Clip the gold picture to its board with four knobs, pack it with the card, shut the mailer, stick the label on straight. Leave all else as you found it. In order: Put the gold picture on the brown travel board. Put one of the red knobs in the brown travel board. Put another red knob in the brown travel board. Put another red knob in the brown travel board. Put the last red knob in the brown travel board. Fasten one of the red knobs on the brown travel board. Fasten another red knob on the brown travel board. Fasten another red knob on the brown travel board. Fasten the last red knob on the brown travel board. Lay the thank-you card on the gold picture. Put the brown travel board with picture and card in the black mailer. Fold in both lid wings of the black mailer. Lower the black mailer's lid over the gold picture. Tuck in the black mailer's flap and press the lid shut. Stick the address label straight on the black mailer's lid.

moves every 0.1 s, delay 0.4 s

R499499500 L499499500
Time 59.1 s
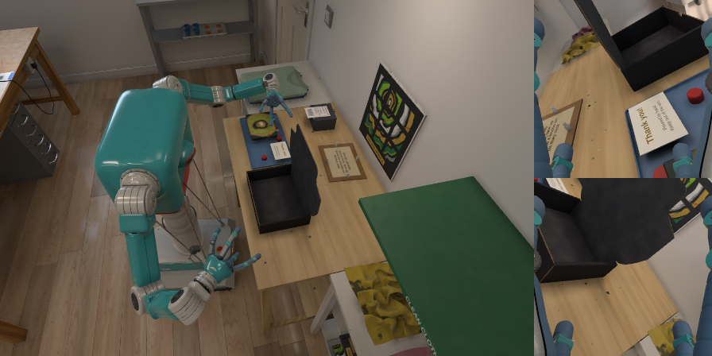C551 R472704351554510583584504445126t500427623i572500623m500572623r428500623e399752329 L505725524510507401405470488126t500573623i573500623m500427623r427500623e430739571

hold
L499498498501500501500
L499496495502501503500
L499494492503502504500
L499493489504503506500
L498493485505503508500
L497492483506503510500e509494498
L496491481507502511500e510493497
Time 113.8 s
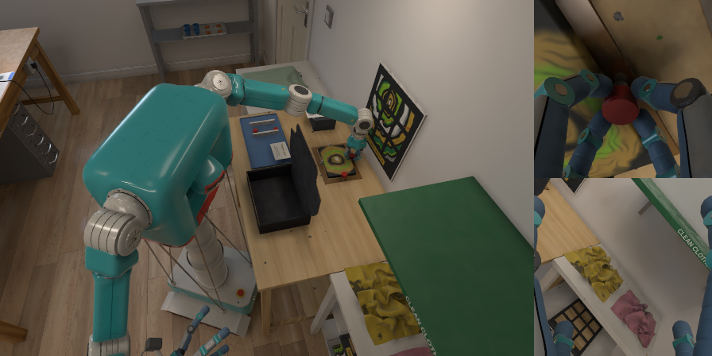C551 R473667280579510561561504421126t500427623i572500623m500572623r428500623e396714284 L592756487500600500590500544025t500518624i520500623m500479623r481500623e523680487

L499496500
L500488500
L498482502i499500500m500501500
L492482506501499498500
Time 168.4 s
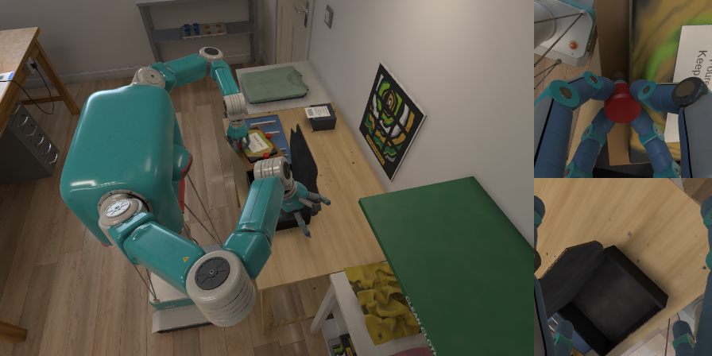C551 R520683367542590512409542497126t500427623i572500623m500572623r428500623e475626293 L467725468500600500525500597018t500516622i517500623m500484623r485500622e437670537

L522505454500510499500i457498463m501543459r542498455
L522508455500510498500i457498463m501543459r542498455
L521511456500510499500i457498463m501543459r541498455
L514507470500507499500i457498463m501543459r542498455
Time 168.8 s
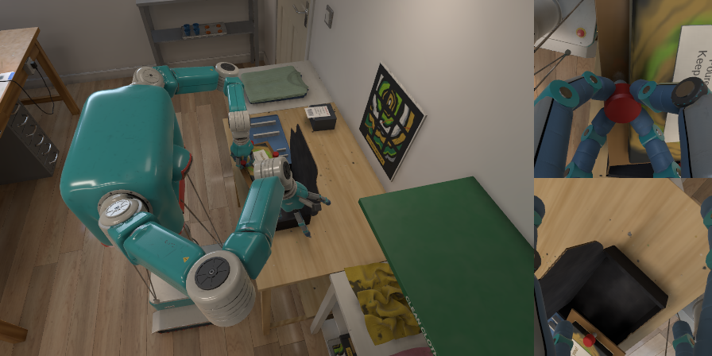C551 R520683367542590512409542497126t500427623i572500623m500572623r428500623e475626293 L473726446499600500538500592018t500516622i517500623m500484623r485500622e454676518

L505501488i457498463m501543459r541498455
Li457498463m501543459r541498455
Li457498463m501543459r541498455
Li457498462m501543459r541498455
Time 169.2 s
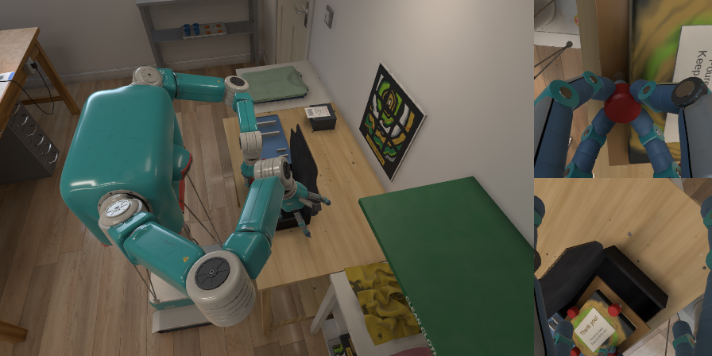C551 R520683367542590512409542497126t500427623i572500623m500572623r428500623e475626293 L483731427499600500551500586018t500516622i517500623m500484623r485500622e463678498

Li457498462m501543459r541498455
Li457498462m501543459r541498455
Li457498462m501543459r541498455
L499498500i457498462m501543459r541498455
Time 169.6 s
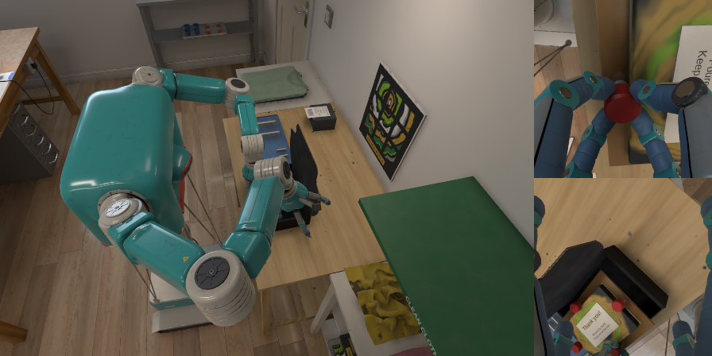C551 R520683367542590512409542497126t500427623i572500623m500572623r428500623e475626293 L483731426500600500552500585018t500516622i517500623m500484623r485500622e464678495

Li457498462m501543459r541498455
L503504500i457498462m501543459r541498455
L511514500500501499500i457498462m501543459r541498455
L512521500i457498462m501543459r541498455
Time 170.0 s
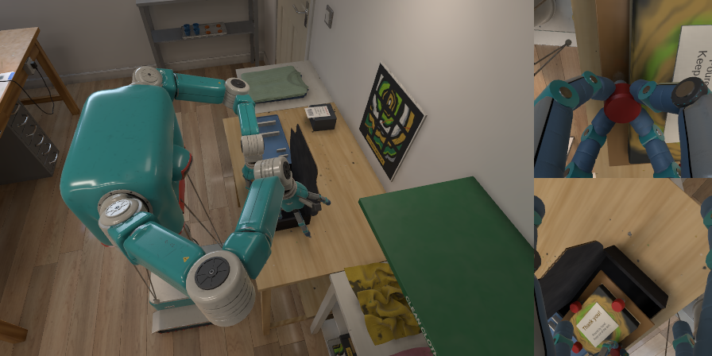C551 R520683367542590512409542497126t500427623i572500623m500572623r428500623e475626293 L483731426500600500552500585018t500516622i517500623m500484623r485500622e464678495

L507523500i457498462m501543459r541498455
L503523500i457498462m501543459r541498455
L501521499i457498462m501543459r541498455
L501518499500501500500i457498462m501543459r541498455
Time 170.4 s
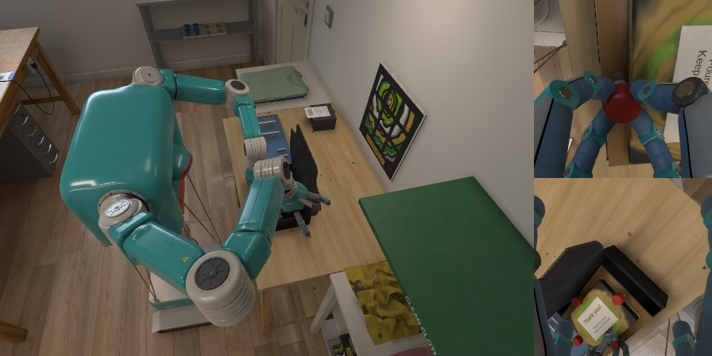C551 R520683367542590512409542497126t500427623i572500623m500572623r428500623e475626293 L487736426500600500553500585018t500516622i517500623m500484623r485500622e464680495

L501515500500500501500i457498462m501543459r541498455
L501512501500500502500i457498462m501543459r541498455
L500509500500500502500i457498462m501543459r541498455
L500508500499500503500i457498462m501543459r541498455
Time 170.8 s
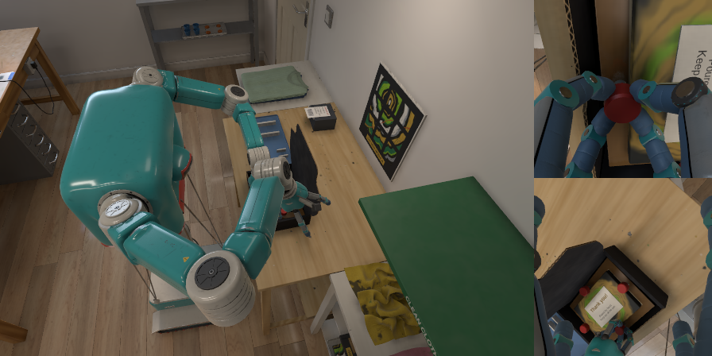C551 R520683367542590512409542497126t500427623i572500623m500572623r428500623e475626293 L488747426500600500553500585018t500516622i517500623m500484623r485500622e462685493

L501508500499500504500i457498462m501543458r541498455
L501506500i457498461m501543458r541498455
L500502500i456498461m501543458r541498457
L499500500500500500500i456498461m501543458r541498457
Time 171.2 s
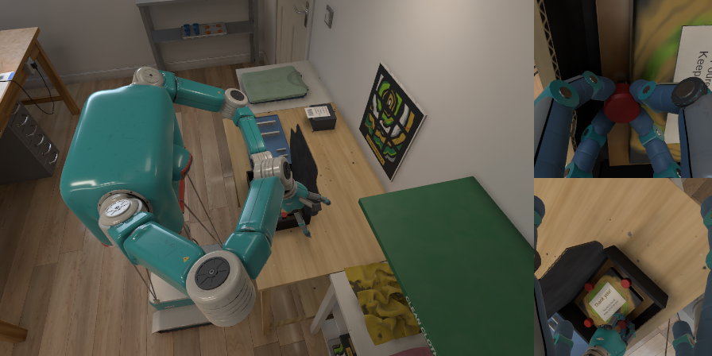C551 R520683367542590512409542497126t500427623i572500623m500572623r428500623e475626293 L489754426495600499553504585018t500516622i517500623m500484623r485500622e461688491

Li456498460m501544458r540498457
L499498500i456498460m501544457r540498457
R499499502t500507500i494500500m500494500r506500500 L499498500499500501500t500480487i469498480m501532478r530498478
R500502507500500501500t500512500i488500500m500488500r512500500 Lt500496499i494500498m500507498r506500498
